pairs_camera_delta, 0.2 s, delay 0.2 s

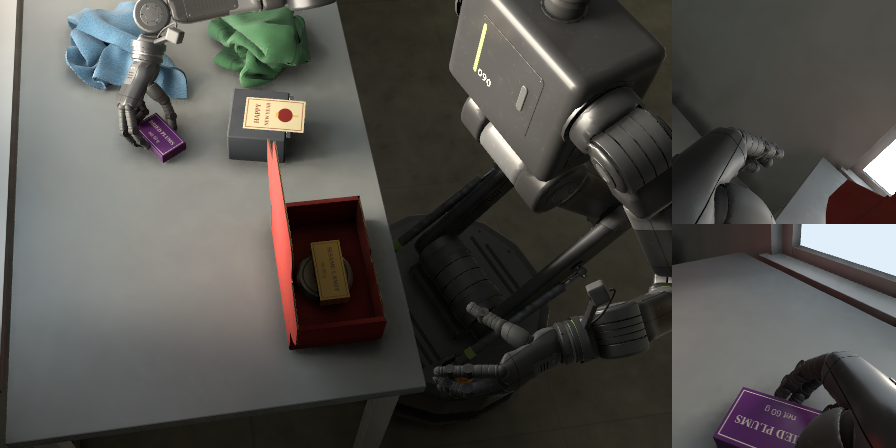R -346 -176 1584, 34 80 50, -71 56 -41, 51, tips 16 14 124, 24 80 125, 7 79 125, -10 40 60, -21 39 54. L 175 167 1160, -86 -24 44, 46 -72 52, 96, tips 15 12 123, 21 -106 124, 4 -106 125, -13 -107 122, -28 -104 102. Base. Camera 2057, 7 -52 -85

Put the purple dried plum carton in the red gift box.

R: position x=+1 y=-4 z=-6 rotation rx=+0.0 ry=+0.2 rz=-0.1 grip=-15 thumb thumb_x=+0 thumb_y=+14 thumb_z=-2 index index_x=-1 index_y=-7 index_z=-1 middle middle_x=+0 middle_y=-7 middle_z=-1 ring ring_x=+0 ring_y=+2 ring_z=-4 little little_x=+0 little_y=+1 little_z=-2 | L: position x=+0 y=+0 z=+0 rotation rx=+0.1 ry=+0.0 rz=+0.0 | base forward=+0 left=+0 turn_left=+0.0
